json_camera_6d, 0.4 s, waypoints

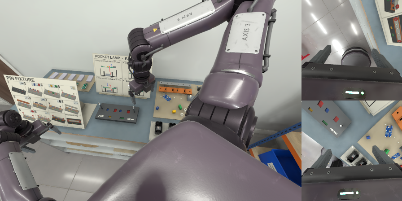R -39 -27 595, -2 54 84, 74 -56 38, 110. L -516 199 568, 0 62 79, 65 -60 47, 110. Base. Head -49 52. Camera 678, 0 -62 -79
{"right": {"position": [-0.039, -0.027, 0.595], "rotation": [-0.672, -0.629, 0.392, 0.740, -0.558, 0.375], "gripper": 0.110}, "left": {"position": [-0.516, 0.199, 0.568], "rotation": [-0.761, -0.511, 0.400, 0.649, -0.597, 0.471], "gripper": 0.110}, "base": [0.000, 0.000, 0.000], "head": [-0.864, 0.903]}

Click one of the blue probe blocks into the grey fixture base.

{"right": {"position": [0.046, -0.078, 0.649], "rotation": [-0.537, -0.737, 0.410, 0.843, -0.446, 0.300], "gripper": 0.110}, "left": {"position": [-0.516, 0.200, 0.568], "rotation": [-0.761, -0.512, 0.400, 0.649, -0.597, 0.471], "gripper": 0.110}, "base": [0.000, 0.000, 0.000], "head": [-0.863, 0.903]}
